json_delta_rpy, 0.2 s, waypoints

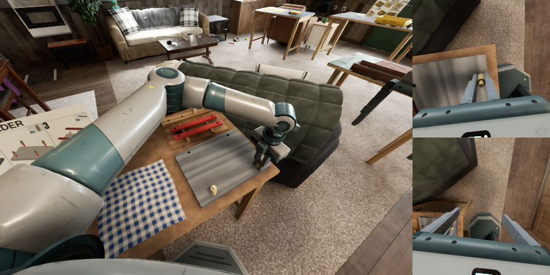R 489 -432 1077, 0 0 -100, -82 -57 0, 128. L 497 -152 841, 0 0 -100, -77 -63 0, 20. Base. Head 9 48. Camera 132 10 1388, 66 11 -75, 16 -99 0

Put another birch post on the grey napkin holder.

{"right": {"position": {"x": 0.4, "y": 0.1, "z": 0.1}, "rotation": {"roll": 0.0, "pitch": 0.0, "yaw": 0.1}}, "left": {"position": {"x": -0.1, "y": -0.1, "z": -1.0}, "rotation": {"roll": 0.1, "pitch": 0.1, "yaw": 0.0}, "grip": 0.41}, "base": {"forward": 0.0, "left": -0.1, "turn_left": 0.0}, "head": {"pan": 0.1, "tilt": -0.1}}
